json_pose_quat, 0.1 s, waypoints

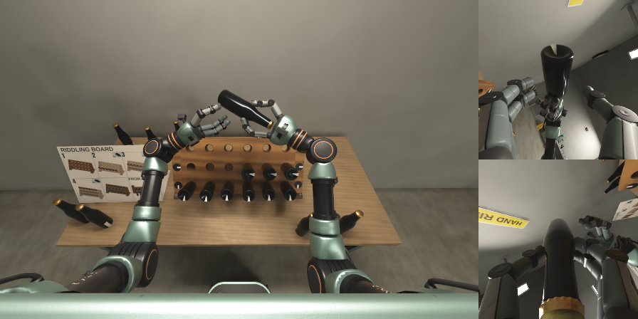R 590 -37 513, 57 81 14, -47 46 -75, 41, tips 0 -29 145, 12 30 146, -12 29 146. L 599 59 499, 37 -86 35, -42 18 89, 74, tips 0 46 145, 12 -45 147, -12 -45 147. Base. Head 0 52. Camera 131 -1 862, 62 0 -79, 0 -100 0
{"right": {"position": [0.590, -0.037, 0.513], "rotation": [0.754, -0.518, 0.402, 0.037], "gripper": 0.041, "thumb": [0.000, -0.029, 0.145], "index": [0.012, 0.030, 0.146], "middle": [-0.012, 0.029, 0.146]}, "left": {"position": [0.599, 0.059, 0.499], "rotation": [0.767, 0.572, 0.022, 0.290], "gripper": 0.074, "thumb": [0.000, 0.046, 0.145], "index": [0.012, -0.045, 0.147], "middle": [-0.012, -0.045, 0.147]}, "base": [0.000, 0.000, 0.000], "head": [0.000, 0.900]}

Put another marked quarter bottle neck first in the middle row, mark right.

{"right": {"position": [0.590, -0.036, 0.516], "rotation": [0.757, -0.522, 0.392, 0.028], "gripper": 0.026, "thumb": [0.000, 0.002, 0.132], "index": [0.012, 0.003, 0.138], "middle": [-0.012, 0.003, 0.138]}, "left": {"position": [0.613, 0.026, 0.513], "rotation": [0.766, 0.573, 0.021, 0.292], "gripper": 0.073, "thumb": [0.000, 0.044, 0.145], "index": [0.012, -0.043, 0.147], "middle": [-0.012, -0.043, 0.147]}, "head": [-0.002, 0.900]}
